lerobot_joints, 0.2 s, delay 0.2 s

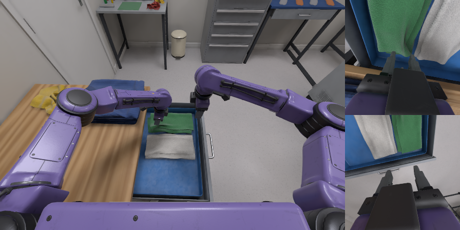R joints 82 39 94 103 -68 -107 9, 508 -118 955, 11 0 -99, 99 -3 11, 60. L joints 88 9 56 68 -66 -79 -8, 555 90 791, 6 21 -98, -100 3 -5, 38. Torso joints 778. Base. Head 0 56. Camera 121 0 1482, 56 0 -83, 0 -100 0
{"right_j1.pos": 82.1, "right_j2.pos": 39.0, "right_j3.pos": 94.1, "right_j4.pos": 103.0, "right_j5.pos": -67.8, "right_j6.pos": -106.5, "right_j7.pos": 9.3, "right_grip.pos": 64, "left_j1.pos": 88.0, "left_j2.pos": 9.3, "left_j3.pos": 56.4, "left_j4.pos": 68.4, "left_j5.pos": -66.4, "left_j6.pos": -78.7, "left_j7.pos": -8.1, "left_grip.pos": 40, "t1.pos": 778.0, "forward.pos": 0.0, "left.pos": 0.0, "turn_left.pos": 0.0, "pan.pos": 0.0, "tilt.pos": 55.9}

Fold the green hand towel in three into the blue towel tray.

{"right_j1.pos": 82.1, "right_j2.pos": 39.0, "right_j3.pos": 94.1, "right_j4.pos": 103.1, "right_j5.pos": -67.7, "right_j6.pos": -106.5, "right_j7.pos": 9.3, "right_grip.pos": 64, "left_j1.pos": 81.5, "left_j2.pos": 5.9, "left_j3.pos": 55.6, "left_j4.pos": 60.0, "left_j5.pos": -68.9, "left_j6.pos": -74.9, "left_j7.pos": -11.8, "left_grip.pos": 40, "t1.pos": 777.8, "forward.pos": 0.0, "left.pos": 0.0, "turn_left.pos": 0.0, "pan.pos": 0.0, "tilt.pos": 55.9}
